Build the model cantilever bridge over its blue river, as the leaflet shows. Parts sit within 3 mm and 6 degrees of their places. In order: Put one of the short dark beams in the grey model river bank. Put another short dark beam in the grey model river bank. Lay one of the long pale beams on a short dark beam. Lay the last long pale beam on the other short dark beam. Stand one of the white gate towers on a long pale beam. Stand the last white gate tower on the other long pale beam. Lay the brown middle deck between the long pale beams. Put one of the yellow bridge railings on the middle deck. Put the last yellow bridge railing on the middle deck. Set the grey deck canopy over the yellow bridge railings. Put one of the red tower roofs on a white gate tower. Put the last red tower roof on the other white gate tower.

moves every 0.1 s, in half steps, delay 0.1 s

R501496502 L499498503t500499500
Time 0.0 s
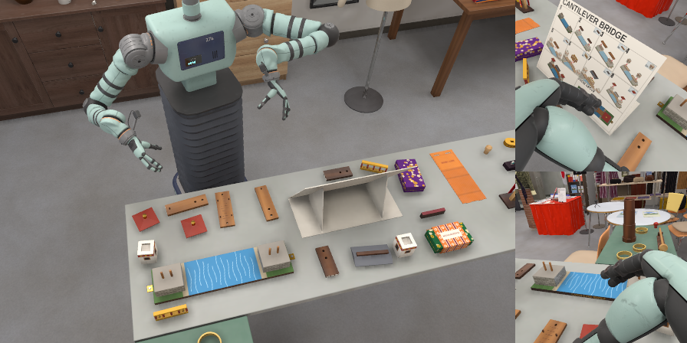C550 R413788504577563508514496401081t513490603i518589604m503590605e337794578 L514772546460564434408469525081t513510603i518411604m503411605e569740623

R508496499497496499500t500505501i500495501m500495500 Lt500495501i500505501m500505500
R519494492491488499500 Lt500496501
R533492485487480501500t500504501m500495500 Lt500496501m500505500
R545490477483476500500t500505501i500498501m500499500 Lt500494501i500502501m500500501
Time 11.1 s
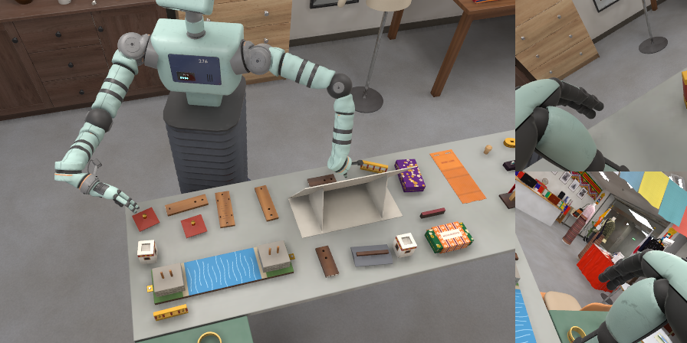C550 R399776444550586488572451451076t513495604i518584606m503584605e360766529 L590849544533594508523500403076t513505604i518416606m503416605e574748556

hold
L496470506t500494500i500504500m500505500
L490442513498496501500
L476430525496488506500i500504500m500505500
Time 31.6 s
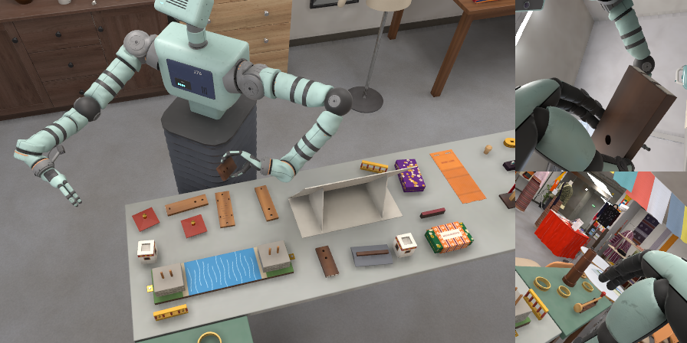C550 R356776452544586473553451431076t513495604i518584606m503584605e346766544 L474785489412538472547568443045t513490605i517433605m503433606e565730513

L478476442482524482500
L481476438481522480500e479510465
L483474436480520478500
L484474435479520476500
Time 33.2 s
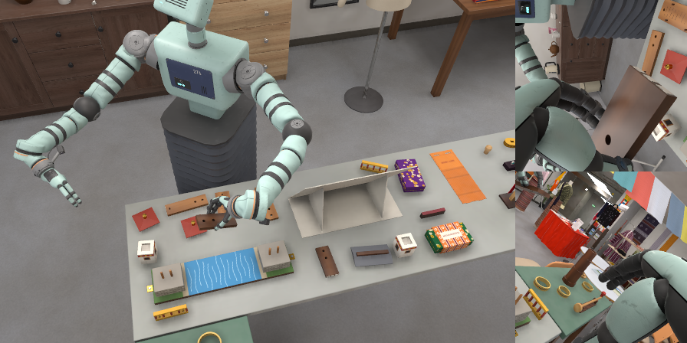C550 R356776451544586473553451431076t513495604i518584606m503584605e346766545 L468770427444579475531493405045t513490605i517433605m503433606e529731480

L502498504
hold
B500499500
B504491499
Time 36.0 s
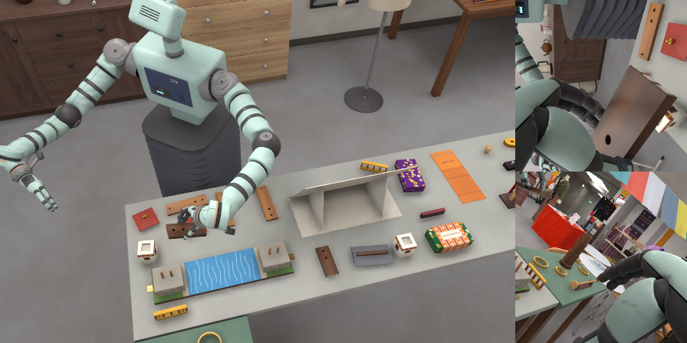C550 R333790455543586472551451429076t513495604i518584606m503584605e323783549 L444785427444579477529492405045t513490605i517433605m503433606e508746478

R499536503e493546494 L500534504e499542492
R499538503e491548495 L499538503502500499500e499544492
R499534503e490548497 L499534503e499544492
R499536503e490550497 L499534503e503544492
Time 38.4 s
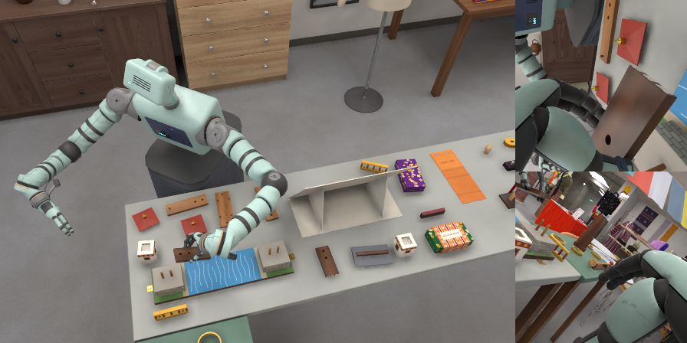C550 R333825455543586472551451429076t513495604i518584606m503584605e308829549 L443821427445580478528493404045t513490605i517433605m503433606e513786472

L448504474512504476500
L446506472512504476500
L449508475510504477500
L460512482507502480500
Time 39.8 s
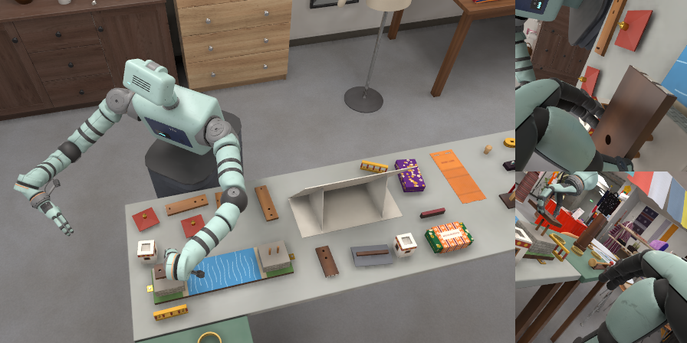C550 R333825455543586472551451429076t513495604i518584606m503584605e308829549 L427828417469595492522499403045t513490605i517433605m503433606e482787459

hold
hold
hold
L500500504
L501504508501500502500
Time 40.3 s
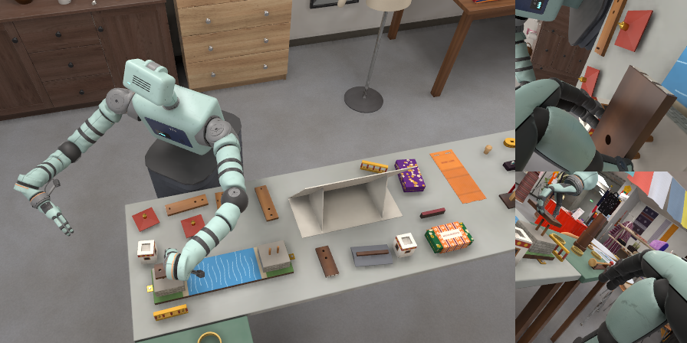C550 R333825455543586472551451429076t513495604i518584606m503584605e308829549 L427828418469595492522499403045t513490605i517433605m503433606e482787459

L503508507502500504500
L502508506
L500508504
L500508504
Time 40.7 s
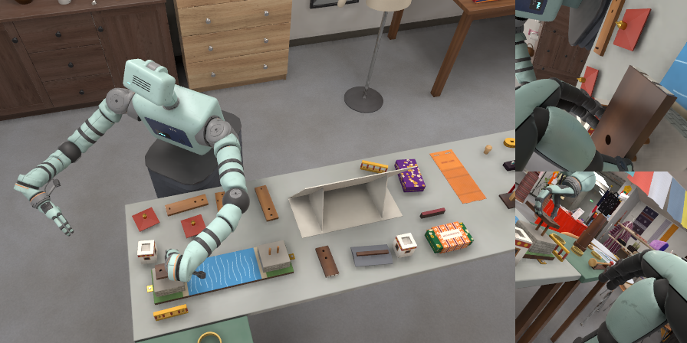C550 R333825455543586472551451429076t513495604i518584606m503584605e308829549 L427831418467594493522500403045t513490605i517433605m503433606e483789459

L500508504i499509499m501507498
L500508504
L502508504
L502508504t500482497i500510499
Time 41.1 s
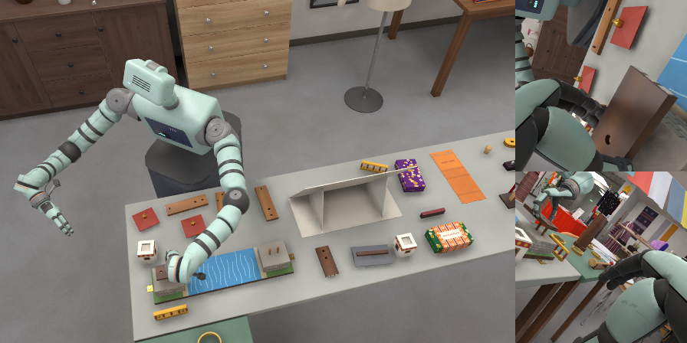C550 R333825455543586472551451429076t513495604i518584606m503584605e308829549 L427833418467594493522500403045t513490605i517433605m504433605e483790459

L502508504
L500508504
L500508504
L502508504
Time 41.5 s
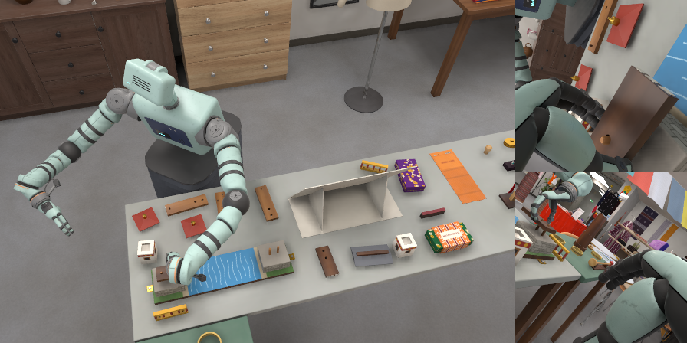C550 R333825455543586472551451429076t513495604i518584606m503584605e308829549 L427836418467594493522501403045t513490604i517433605m504432605e483791459

L502508504
L500508504
L500508504
L502508504
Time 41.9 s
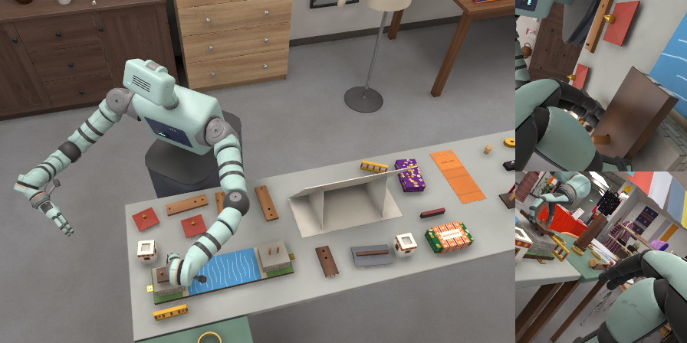C550 R333825455543586472551451429076t513495604i518584606m503584605e308829549 L427838418467594493522500403045t512490604i517433605m504432605e483793459

L502508504
L500508504
L500506504
L500504504
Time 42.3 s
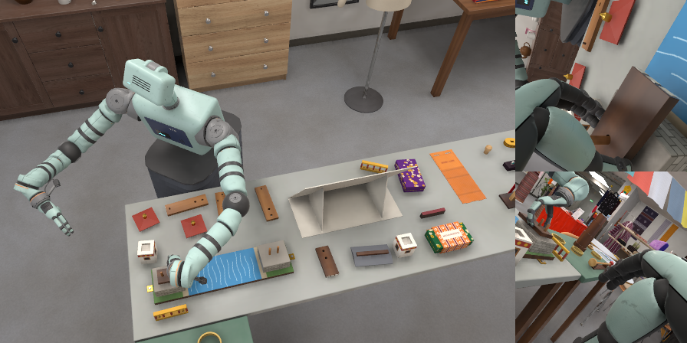C550 R333825455543586472551451429076t513495604i518584606m503584605e308829549 L427841418467594493522501403045t512490604i517433605m504432605e483794459

hold
Lt502482497m500508498
hold
Lt502484498i500509499m500507499
R490492491497498503500 Lt500493500i500504500m500503500
R473486476492498507500 Lt499500500i500499500m500499500
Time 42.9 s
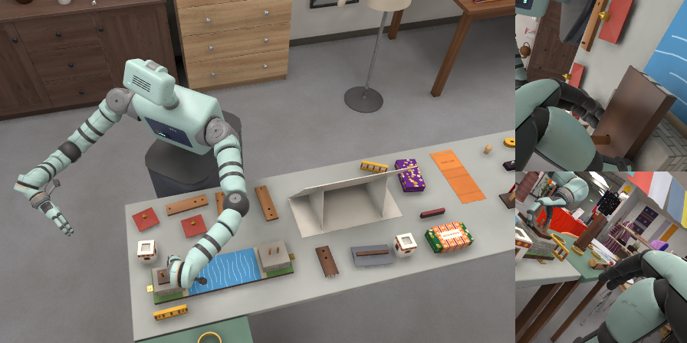C550 R333826455543586472551451429076t513495604i518584606m503584605e308829549 L427841418467594493522500403045t513490604i517433605m504433605e483794459

R462482464487500510500 Lt499501500
R459478458483502511500 Lt500501500i500498500m500498500
R464476465483502511500 Lt500502500i500498500m500498500
R474476478485502510500 Lt500504500i500496500m500496500
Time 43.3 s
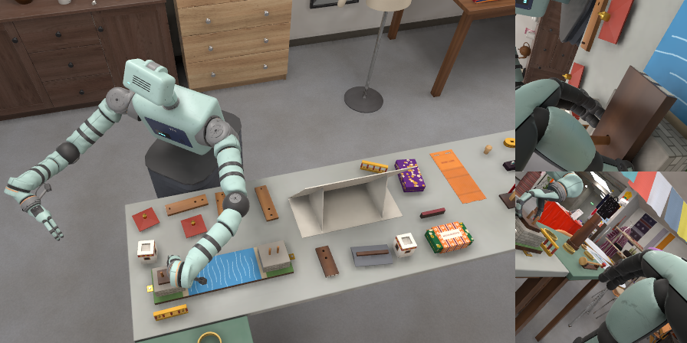C550 R325822448538586465555449434076t513495604i518584606m503584605e309824542 L427841418467594493522500403049t512492604i517431605m504431605e483794459

R487484490490502508500 Lt500509500i500489500m500491500
R496492500 Lt500513500i501482499m500486500
R499494503 L502484504t500513499i501482498m500485500
L502466504i501491499
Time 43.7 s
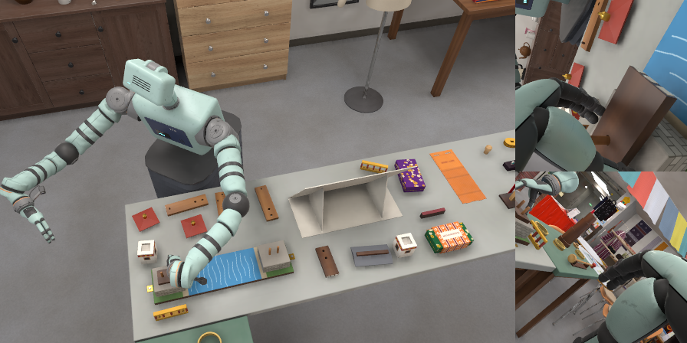C550 R321820444533585459557447437076t513495604i518584606m503584605e310821540 L427841418467594493522501403066t512500605i517421606m504422605e483794459

L502440504500494500500
L503414503499488503500
L508404499500480504500
L511408495500470506500i500501500
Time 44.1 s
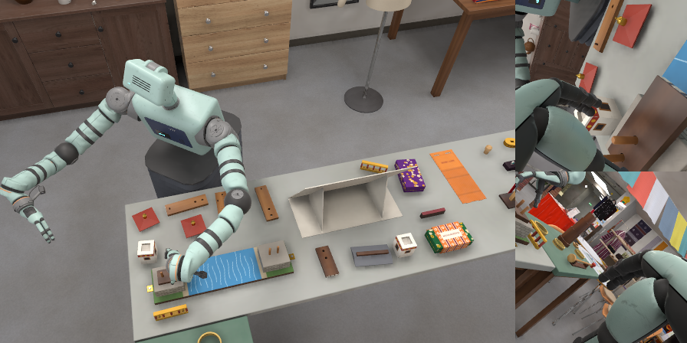C550 R321819444533585459557447437076t513495604i518584606m503584605e310821540 L427829418467594491527500404081t512508604i518412604m504412605e485789459

L511416491500466506500
R501498502 L514422488500464506500
L513424484502464506500
L512424482502464504500
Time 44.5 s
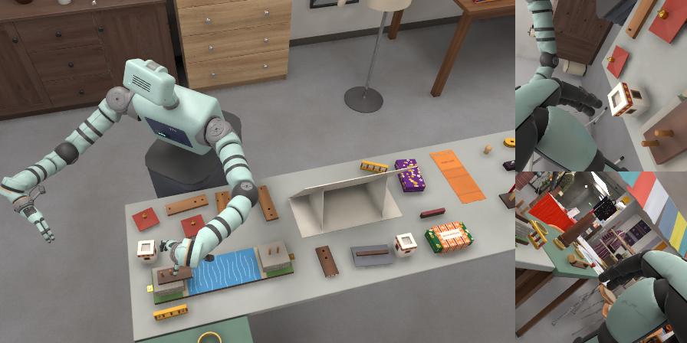C550 R321820444533585459557447437076t513495604i518584606m503584605e310821540 L431808415467593482553502415081t512509604i518413604m504412605e492782462

L512420482499464503500
L512412482496464502500
L507414491492464501500
L502422504485466500500
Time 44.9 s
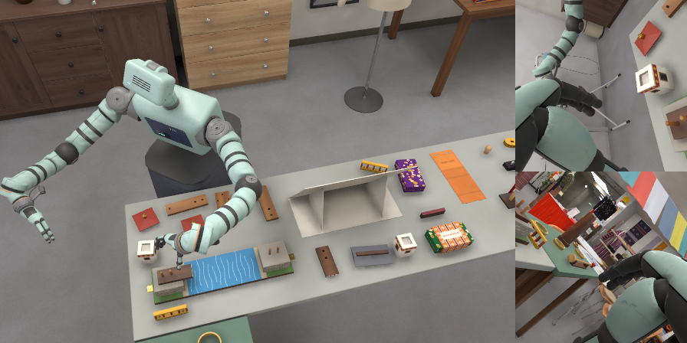C550 R321820444533585459557447437076t513495604i518584606m503584605e310821540 L433793410471592474571503430081t512509604i518413604m504412605e493776463

L497436514483472500500
L495450519482476503500
L495466519484480502500
L495476519488486503500
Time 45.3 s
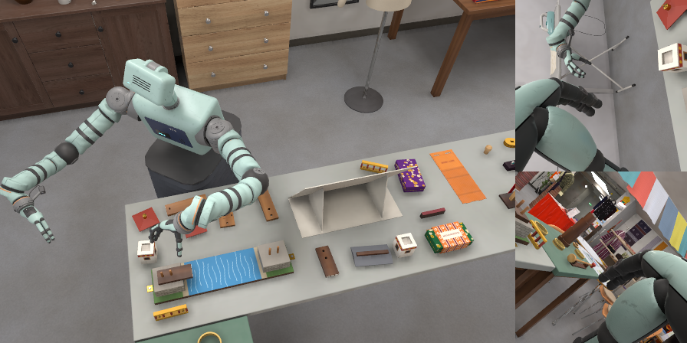C550 R321819444533585458557447437076t513495604i518584606m503584605e310821540 L433779411478588457585496448081t512509604i518413604m504412605e500772467

L496486512494492500500
L499494507498498501500
hold
hold
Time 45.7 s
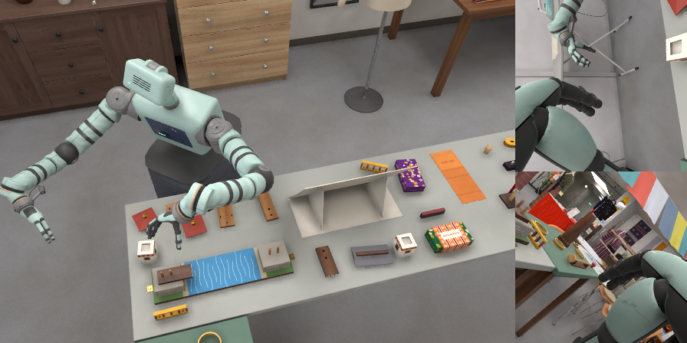C550 R321819444533585459557447437076t513495604i518584606m503584605e310821540 L432776413481585450589494455081t512509604i518413604m504412605e503772468

hold
B500501503
B498505510
B497511519
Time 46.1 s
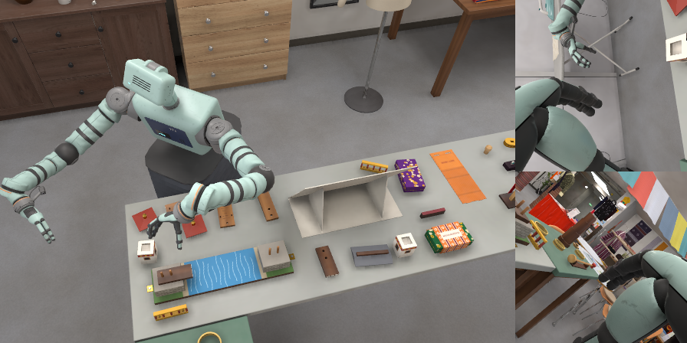C550 R323820442534585459558447438076t513495604i518584606m503584605e312821538 L435776413481585450589494456081t512509604i518413604m504412605e505772469

B495516529
B493521538
B492525546
B490529553
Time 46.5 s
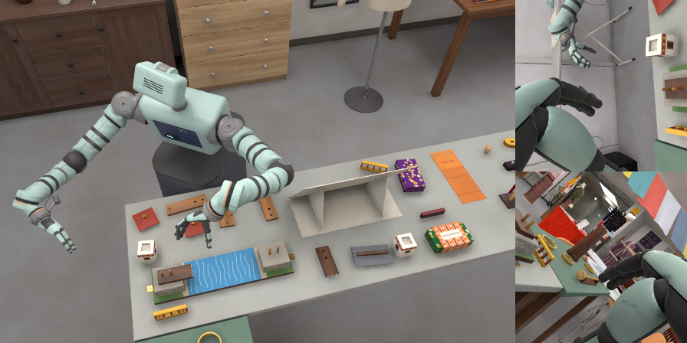C550 R345820432537585462563447444076t513495604i518584606m503584605e321821529 L458776414486585449593494464081t512509604i518413604m504412605e520772475

B489532560
B488536567
B486538571
B485540575
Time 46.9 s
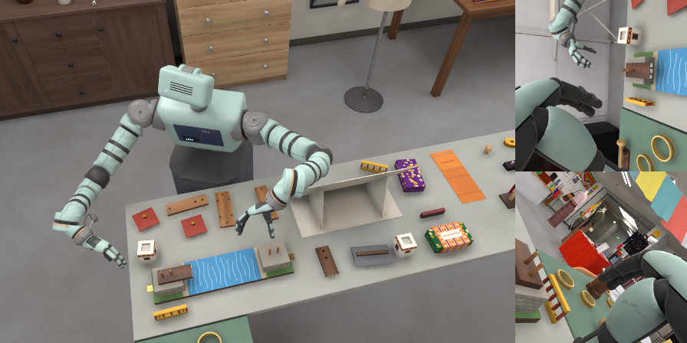C550 R391820418544585470573447457076t513495604i518584606m503584605e348821509 L506776421496585447598494483081t512509604i518413604m504412605e553772492

B485542578
L500496504 B485543579
B484543580
B484542580
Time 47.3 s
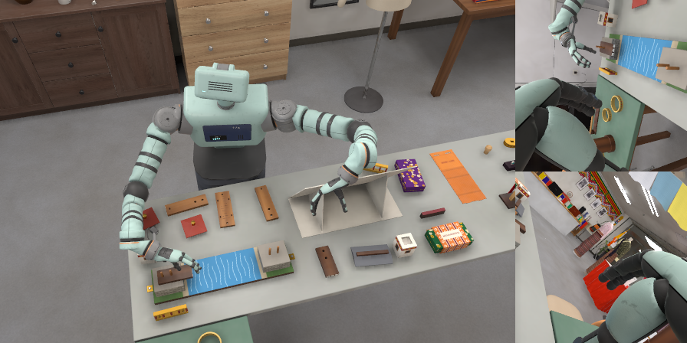C550 R460820413550585483582447478076t513495604i518584606m503584605e398821488 L570776447510585448599494510081t512509604i518413604m504412605e599772532

B485541578
B485540574
B486538571
B488535566
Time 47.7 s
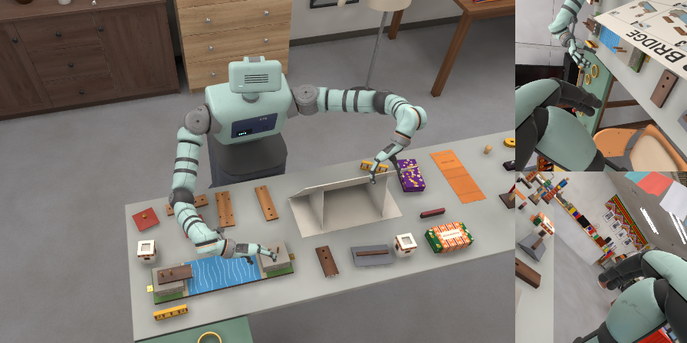C550 R517819424553585495585447498076t513495604i518584606m503584605e440821483 L617776483521585451595495532081t512509604i518413604m504412605e625772572

B489532560
B490529553
B492525546
B493520538
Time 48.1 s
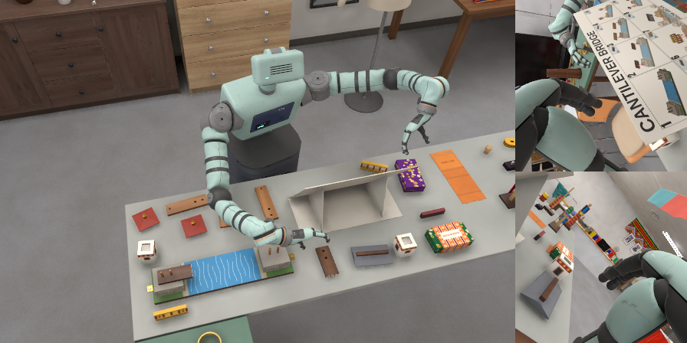C550 R553819438553585503584447510076t513495604i518584606m503584605e464821484 L642776511529585455589495546081t512509604i518413604m504412605e636772597

B495516529
B497511519
B498506510
hold
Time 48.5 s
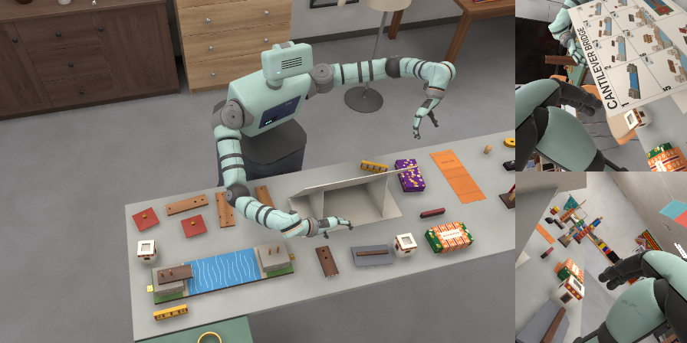C550 R571819448552585507583447517076t513495604i518584606m503584605e481821487 L654776528532585458585495553081t512509604i518413604m504412605e642772615

hold
hold
hold
hold
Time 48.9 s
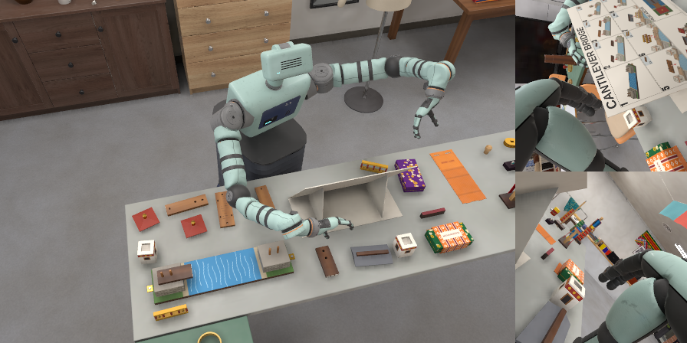C550 R570820447553585507583447517076t513495604i518584606m503584605e482821487 L653776527532585458584494553081t512509604i518413604m504412605e642772617

hold
hold
hold
R498502501494500507500
R498506501488502513500
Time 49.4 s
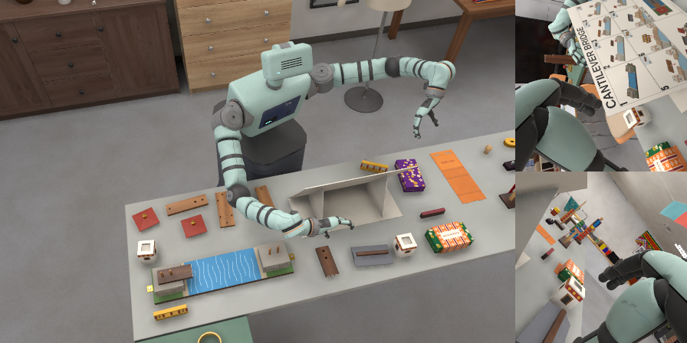C550 R571819448553585507583447517076t513495604i518584606m503584605e482821487 L654776528532585458584494553081t512509604i518413604m504412605e642772617

R497512499482502518500
R495518498479502524500
R491524495477504524500
R489526494477504524500
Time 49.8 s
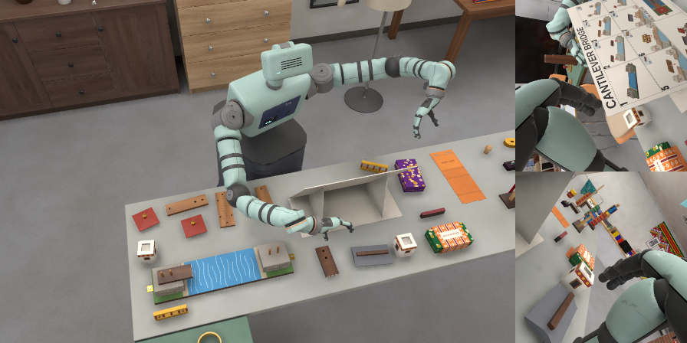C550 R570823447540591496590461522076t513495604i518584606m503584605e482819486 L654776528532585458584494553081t512509604i518413604m504412605e642772617

R487530495477502524500
R484536492478502526500
R481550490478504526500
R479560491479504524500
